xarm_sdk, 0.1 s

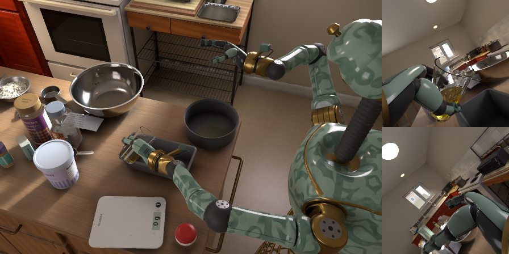R 456 -207 411, 85 52 9, 52 -85 -3, 81, tips 13 -10 103, 18 89 104, 3 90 105. L 630 -8 144, 56 -41 -72, -78 2 -62, 47, tips 14 -10 105, 17 -69 105, 4 -70 105. Camera 266 560 947, 20 -65 -74, -95 -30 0
right.set_servo_cartesian([456.2, -207.3, 410.7, -15.9, -84.7, -132.5])
right.set_gripper_position(850)
right.move_thumb(12.6, -10.3, 103.3)
right.move_index(17.8, 89.0, 104.3)
right.move_middle(3.4, 89.6, 105.3)
left.set_servo_cartesian([629.9, -7.8, 143.7, -139.0, -18.1, -106.7])
left.set_gripper_position(499)
left.move_thumb(13.7, -9.5, 104.5)
left.move_index(16.8, -68.7, 105.1)
left.move_middle(3.6, -70.2, 104.9)

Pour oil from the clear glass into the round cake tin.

right.set_servo_cartesian([455.8, -207.8, 410.8, -15.1, -84.7, -133.4])
left.set_servo_cartesian([637.2, 4.3, 140.0, -137.8, -14.5, -105.6])
left.set_gripper_position(343)
left.move_thumb(15.8, -46.3, 93.6)
left.move_index(16.6, -47.8, 100.6)
left.move_middle(4.1, -53.6, 101.6)
